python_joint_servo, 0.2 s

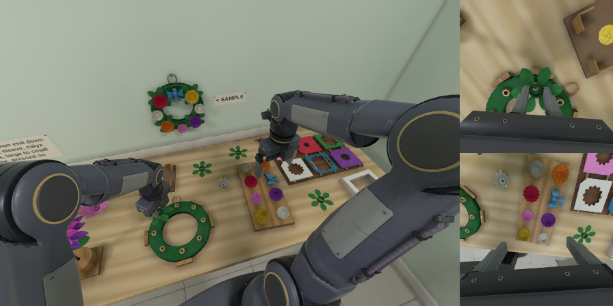R joints 11 1 -5 108 -21 67 -9, 351 -362 226, 0 0 -100, 0 -100 0, 110. L joints -37 52 -15 93 -18 44 80, 480 16 65, 9 8 -99, 63 -77 0, 26. Torso joints 507. Base. Camera 44 -39 722, 62 -33 -72, -47 -88 0
right.servo_j([0.194, 0.020, -0.089, 1.885, -0.364, 1.161, -0.148])
right.gripper.move(0.110)
left.servo_j([-0.648, 0.914, -0.261, 1.626, -0.322, 0.760, 1.393])
left.gripper.move(0.026)
torso.move(0.507)
base.move(0.000, 0.000, 0.000)

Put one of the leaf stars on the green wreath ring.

left.servo_j([-0.640, 0.941, -0.265, 1.633, -0.324, 0.723, 1.397])
left.gripper.move(0.022)
